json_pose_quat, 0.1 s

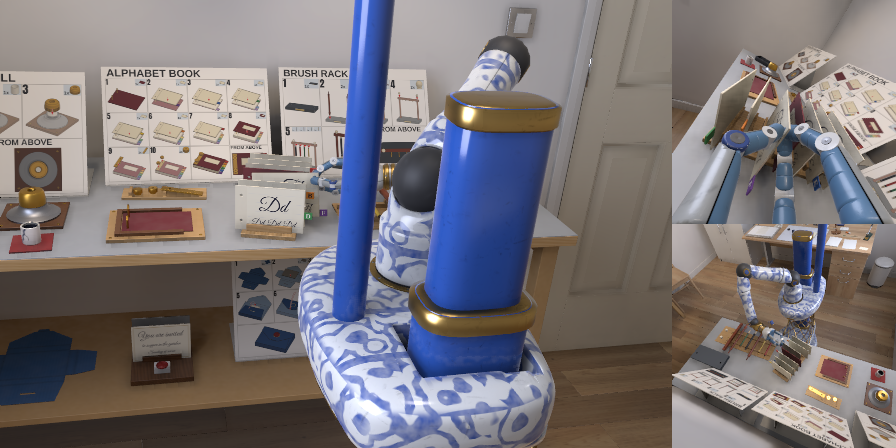R 486 85 910, 27 96 -12, 96 -28 -3, 0, tips 0 -8 146, 5 4 146, -6 4 145. Base. Camera -970 426 1476, 88 -24 -41, -23 -97 6
{"arm": {"position": [0.486, 0.085, 0.910], "rotation": [0.408, -0.603, -0.442, -0.524], "gripper": 0.000, "thumb": [0.000, -0.008, 0.146], "index": [0.005, 0.004, 0.146], "middle": [-0.006, 0.004, 0.145]}, "base": [0.000, 0.000, 0.000]}

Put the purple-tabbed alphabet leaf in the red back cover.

{"arm": {"position": [0.482, 0.075, 0.935], "rotation": [0.361, -0.651, -0.478, -0.466], "gripper": 0.026, "thumb": [0.000, 0.015, 0.131], "index": [-0.020, -0.013, 0.123], "middle": [0.020, -0.013, 0.122]}}
